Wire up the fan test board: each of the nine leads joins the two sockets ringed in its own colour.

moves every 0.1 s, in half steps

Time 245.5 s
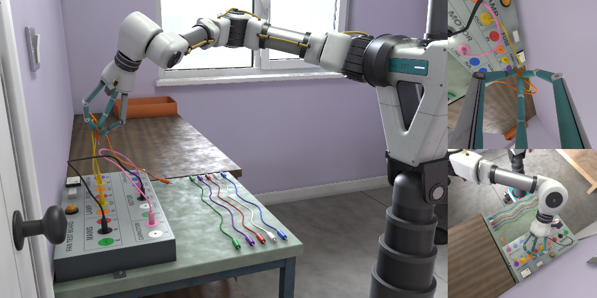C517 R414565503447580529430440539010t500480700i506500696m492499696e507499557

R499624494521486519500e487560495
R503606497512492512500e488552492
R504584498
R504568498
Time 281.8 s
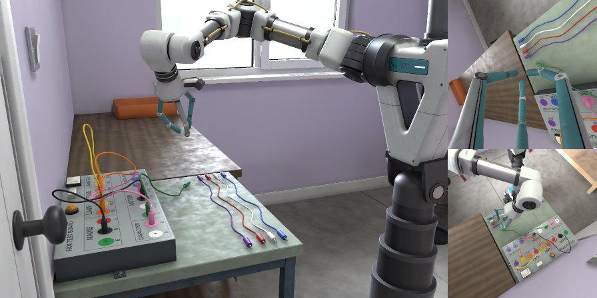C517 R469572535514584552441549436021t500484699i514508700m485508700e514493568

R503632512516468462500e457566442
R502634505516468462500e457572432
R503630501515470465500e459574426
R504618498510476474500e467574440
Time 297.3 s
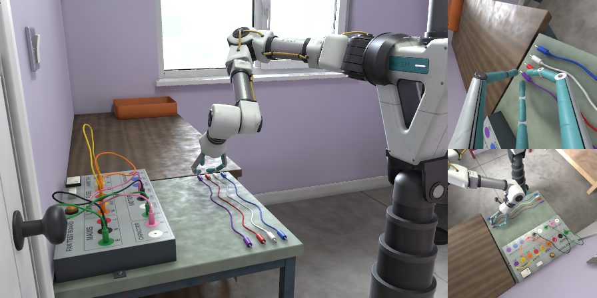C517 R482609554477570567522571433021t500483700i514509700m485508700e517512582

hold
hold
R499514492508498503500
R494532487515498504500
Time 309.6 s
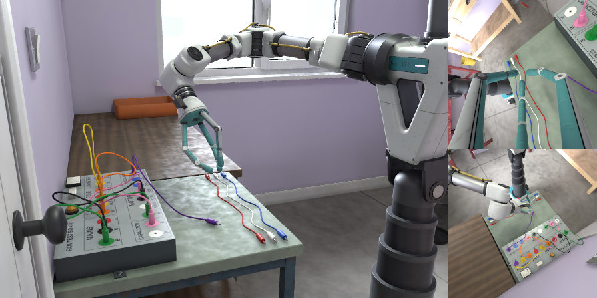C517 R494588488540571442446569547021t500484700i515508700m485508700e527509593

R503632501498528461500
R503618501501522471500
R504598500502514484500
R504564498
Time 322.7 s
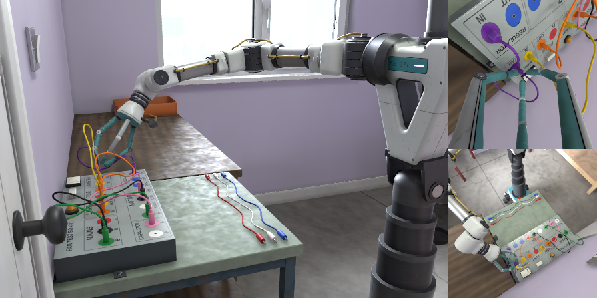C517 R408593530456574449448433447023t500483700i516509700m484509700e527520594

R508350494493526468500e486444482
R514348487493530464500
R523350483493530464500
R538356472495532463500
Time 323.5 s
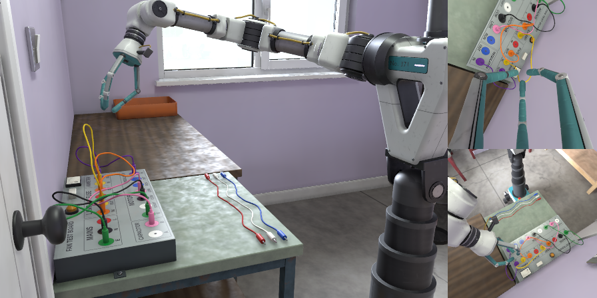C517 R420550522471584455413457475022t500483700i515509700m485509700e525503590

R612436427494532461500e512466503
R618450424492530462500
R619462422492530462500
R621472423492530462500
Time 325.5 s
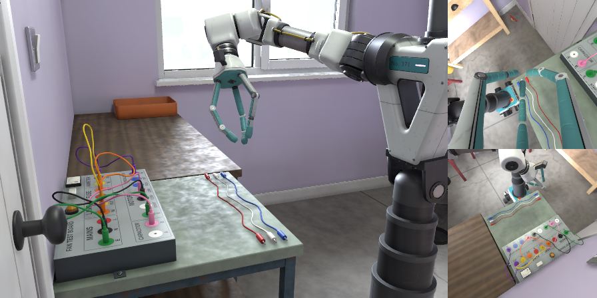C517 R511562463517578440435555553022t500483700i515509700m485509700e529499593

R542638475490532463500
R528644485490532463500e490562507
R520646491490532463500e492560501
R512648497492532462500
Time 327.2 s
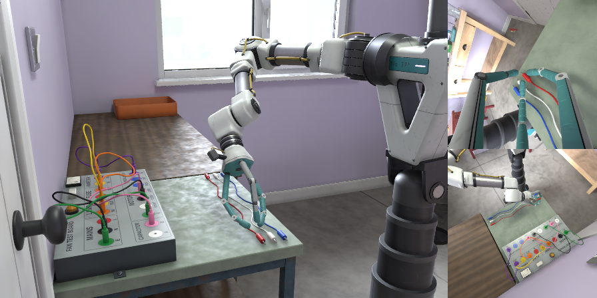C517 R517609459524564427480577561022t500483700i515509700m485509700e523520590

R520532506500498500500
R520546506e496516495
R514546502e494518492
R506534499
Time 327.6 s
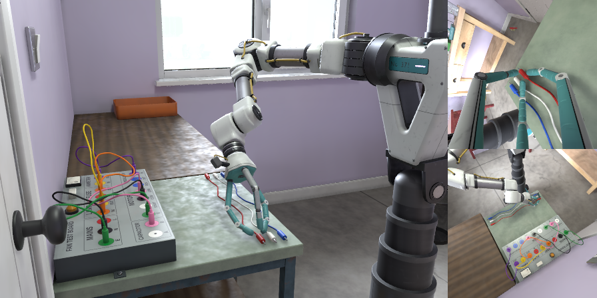C517 R519614460524564427480577561022t500483700i515509700m485509700e522522589

hold
hold
hold
Ri500503501
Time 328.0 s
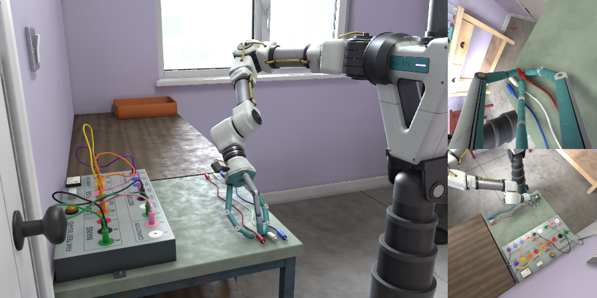C517 R519618460524564427480577561020t500483700i515505699m485505699e522522588

Ri500504501m500504501
Rt500497500i476490490m524490490
R505502498
hold
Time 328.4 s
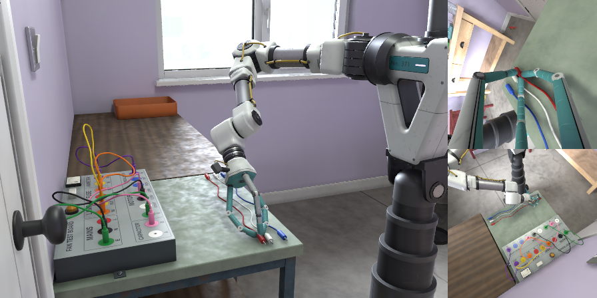C517 R519618460524564427480577561010t500480700i507499696m493499696e522523588

Ri484498494m516498494
Ri484500495m515500495
hold
hold
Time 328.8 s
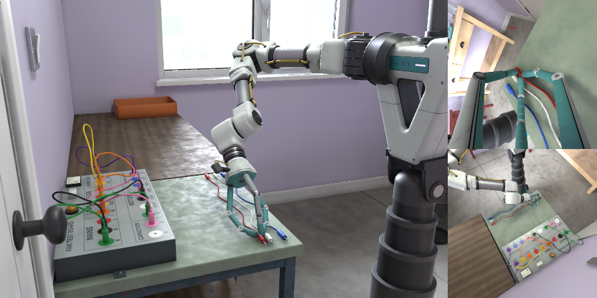C517 R519618460524564427480577561010t500480700i507500696m493499696e522523588

Ri484498494
hold
hold
hold
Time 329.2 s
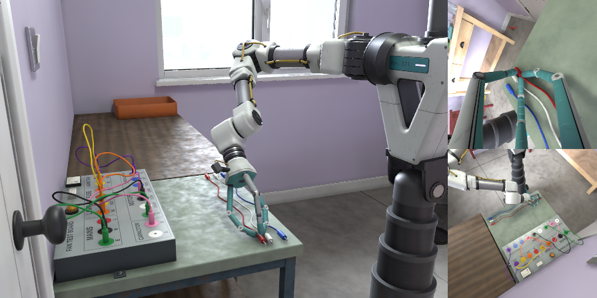C517 R519618460524564427480577561010t500480700i507500696m493500696e522523588

hold
R504500498
hold
hold
hold
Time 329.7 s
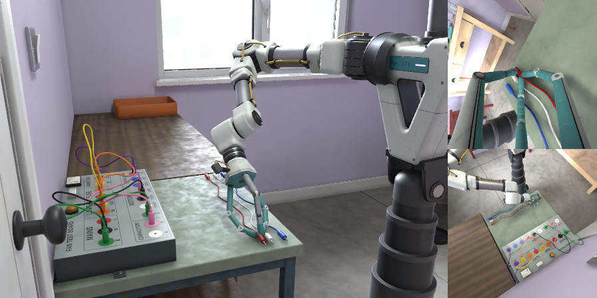C517 R519618460524564427480577561010t500480700i507500696m493500696e522523588

R497460508510498507500
R490422522518494512500
R474398540529490520500
R462402552535488524500
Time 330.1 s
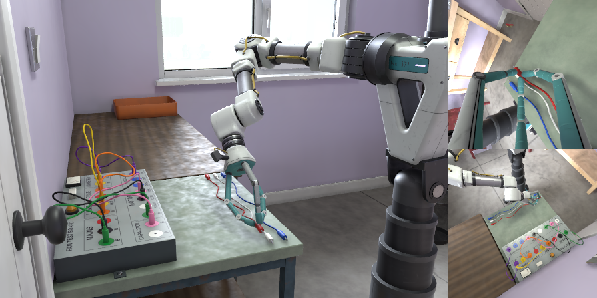C517 R518612463523569431476573564010t500480700i507500696m493500696e524517591

R444416562540488526500
R431426563543488527500
R422436561543488527500e498440486
R416444557543488527500e492436477
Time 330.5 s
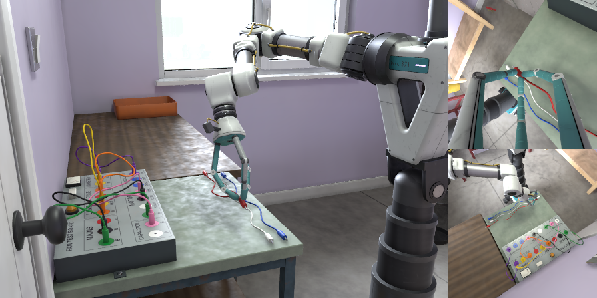C517 R507599475515586451461551577010t500480700i507500696m493500696e526507592

R407450552543488527500
R403454547543486527500
R400456540543486527500
R396460532543486529500
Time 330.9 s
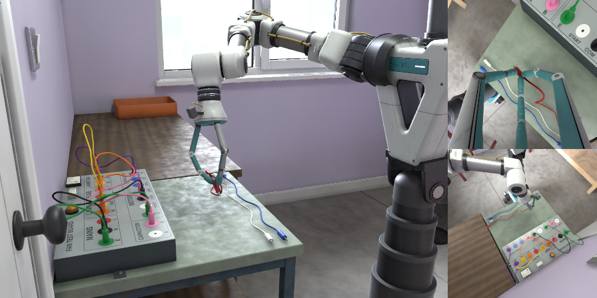C517 R491593485505596473449526582010t500480700i507500696m493500696e523498585

R394462527543488529500e467450429
R391466521543488529500e466452423
R390466518541488530500e466458419
R390468513541486530500e465476419
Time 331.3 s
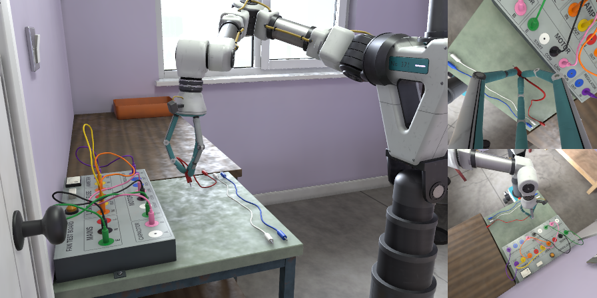C517 R472587490491599495442498581010t500480700i507500696m493500696e517490573

R389470507541486528500e462494418
R390474503543488527500
R388476499543488529500
R387476495541488530500e463512407
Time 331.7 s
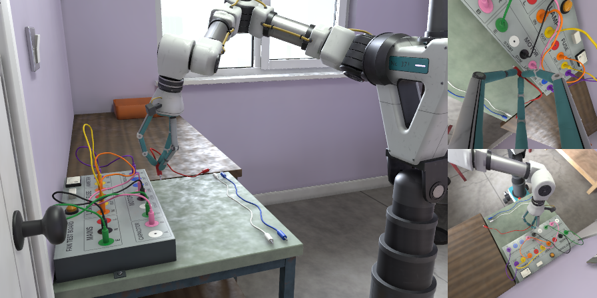C517 R453583493476596517438472573010t500480700i507500696m493500696e511488559

R387476491541486530500e466520408
R388480488541486530500e467528405
R388484484541486530500e468538403
R389488481541488528500e472548405
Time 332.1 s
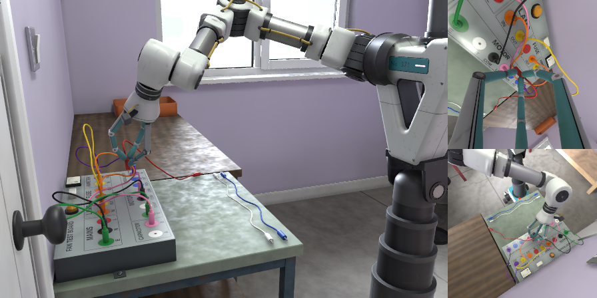C517 R433580493460585535440447559010t500480700i507500696m493500696e506491544

R404504481529490522500
R425520483519494513500
R454536490
R478544494
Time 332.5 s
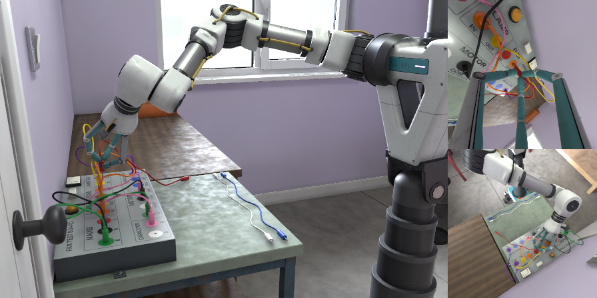C517 R419582491452576544443435549010t500480700i507500696m493500696e503499532

R495548498e492544497
R502546499499498503500e490554507
R504532498
R502520499
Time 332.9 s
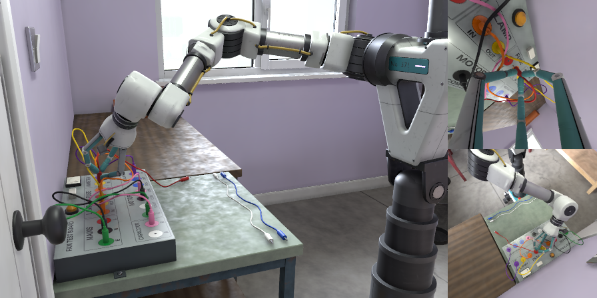C517 R418589491451575544443434549010t500480700i507500696m493500696e501505532

hold
hold
hold
R504498500
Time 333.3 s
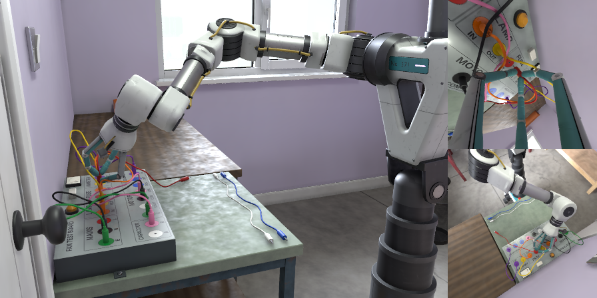C517 R418590491450575544443434549010t500480700i507500696m493500696e501507533

hold
hold
hold
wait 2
R502508499505500498500
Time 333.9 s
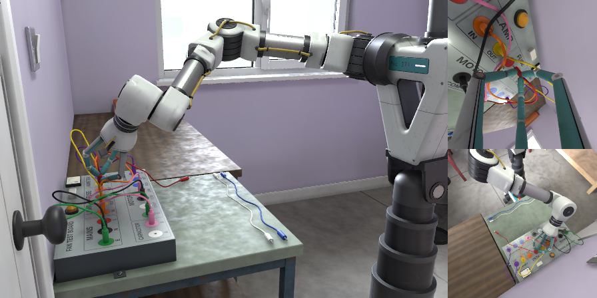C517 R418590491450575544443434549010t500480700i507500696m493500696e501507533

R499518498507500497500
R501524497507500497500
R501520497
R502514499
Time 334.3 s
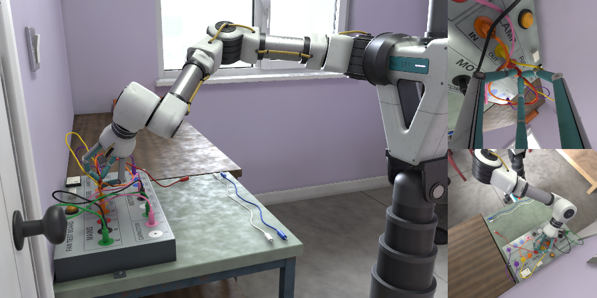C517 R418594491452574546442433546010t500480700i507500696m493500696e501509530

R503512501
R504514498
R505514498
R505514498
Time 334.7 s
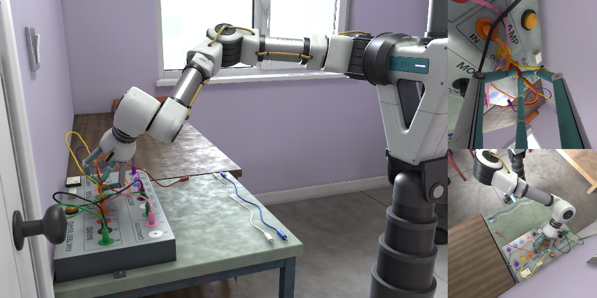C517 R418596491452574546442433546010t500480700i507501696m493500696e501511530

R505516498
R505520498
R507524497
R508526499
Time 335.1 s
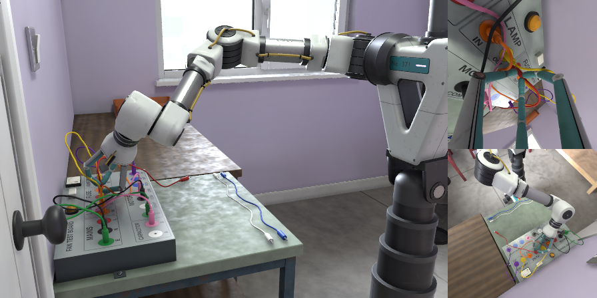C517 R418598490451574546442433546011t500480700i506504696m492502696e501512529

R510526498
R510530498
R510534498
R510536498501500497500i486490494m517492494e499516492
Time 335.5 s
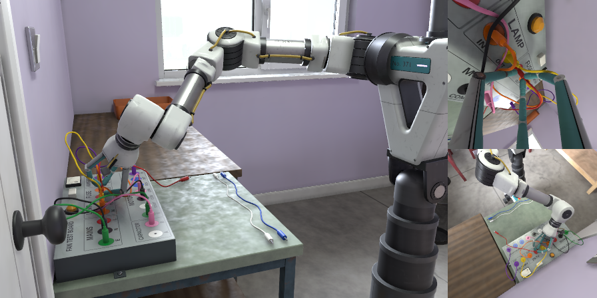C517 R419599490451573547443432546015t500480700i505509696m491507697e500513529

R510538498i485490494m517492494e499516494
R508536499m516490494e499514492
R509528500
hold
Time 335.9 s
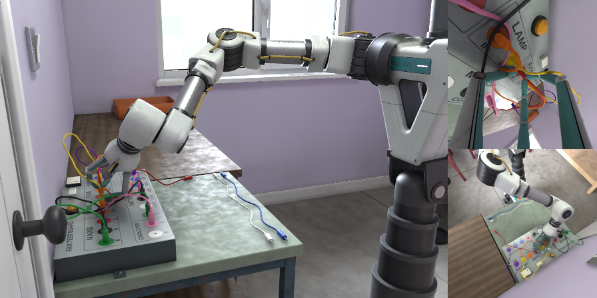C517 R419601489450573547443432546019t500480700i507512697m492511697e500514528

hold
hold
hold
R505510502t500501500i499492500m500494500
R503496501t500503499i505494501m496495501
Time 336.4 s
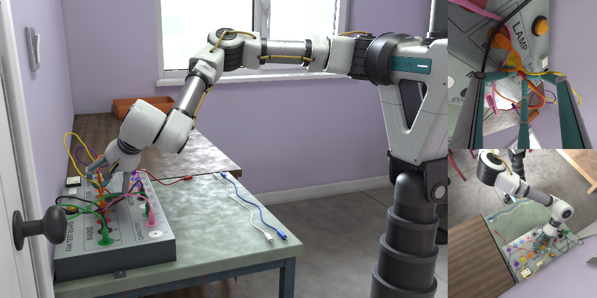C517 R420601489450573547443432546020t500481700i507513697m492511697e500514528

R502492499t500507497i499490499m502492499
R502490499t500506498
R509484496t500504499
R514472492t500496502i506499502m494504502
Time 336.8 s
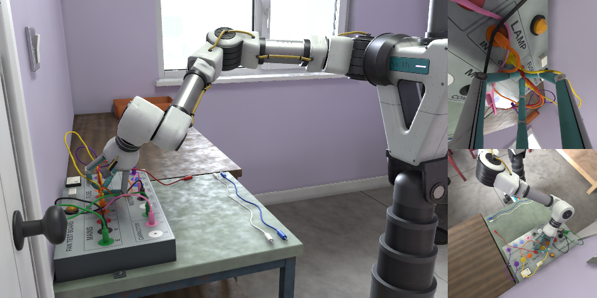C517 R420600489452574547442433546010t500488697i509507697m492504697e501513528

R514436492i507501503m492506503e505462507
R508394494t500496502m493504503e507444512
R505362498i502501501m498501501e509428511
R507354501m501499500e512428517
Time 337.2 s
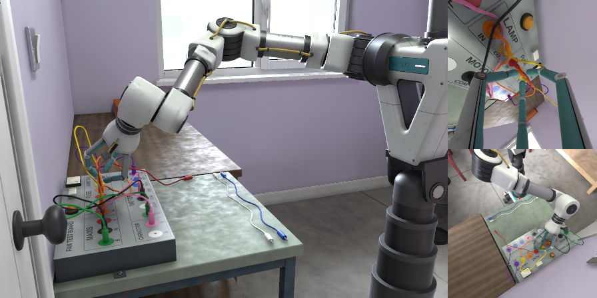C517 R421587488451574547442433546022t500483700i515508700m485509700e501505530

R510352507e515430520
R512350512e518432525
R520354522500498496500e519436533
R525360533500496491500e524436544
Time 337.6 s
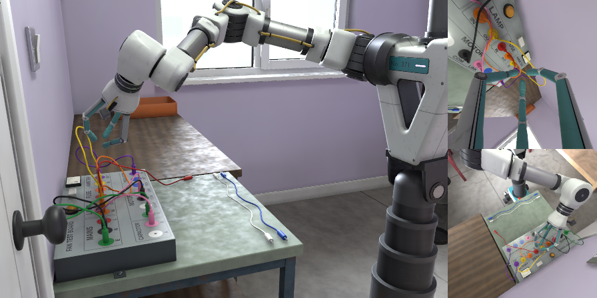C517 R422567490452574547442433546022t500483700i515508700m485508700e504493534

R534376546498490481500e527442560
R541392558498482470500e529448570
R547412571497476462500e528460579
R553430581497474458500e531470585
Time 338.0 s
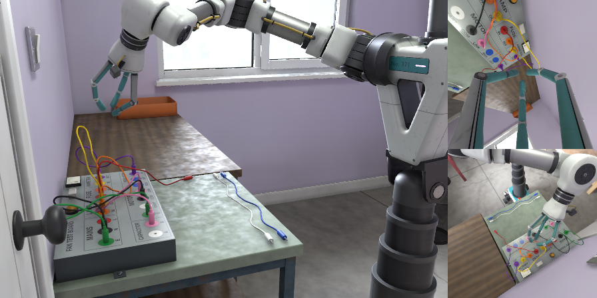C517 R427548497457579543432440542022t500483700i515508700m485508700e509484545

R558446588498474455500
R562458591498474455500
R563472595498474455500
R564482596496474456500
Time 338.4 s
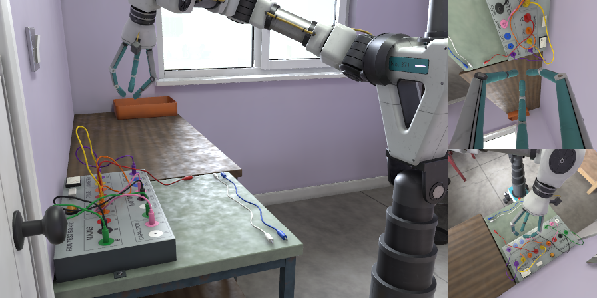C517 R438540512473590535413462530022t500483700i515508700m485508700e514482559

R564494596496472456500
R564502596496472456500e533504571
R563514595498474455500e535496561
R563522593498474455500
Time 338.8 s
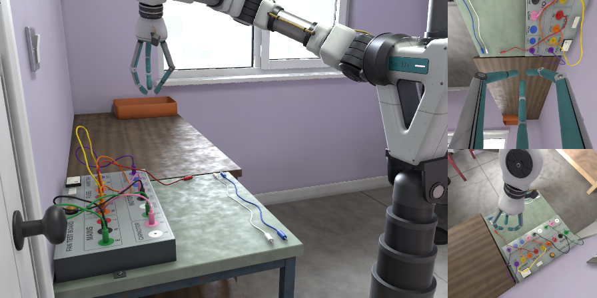C517 R449541528490595530403485517022t500483700i515508700m485508700e520482572

R561538589498474455500
R556552582496474456500
R550568574496474456500
R543580564496474456500
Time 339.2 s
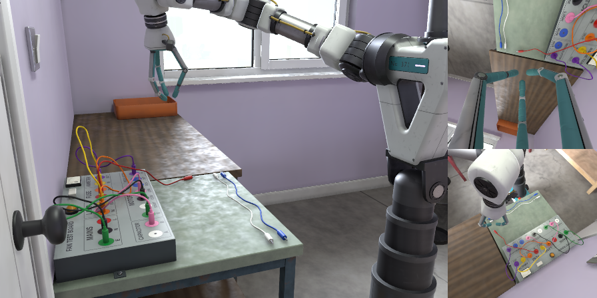C517 R459548541509595528400509502022t500483700i515508700m485508700e523487580

R534592553498472455500e489544509
R527602543499472457500e481542495
R520610531499472457500
R514614522497474458500
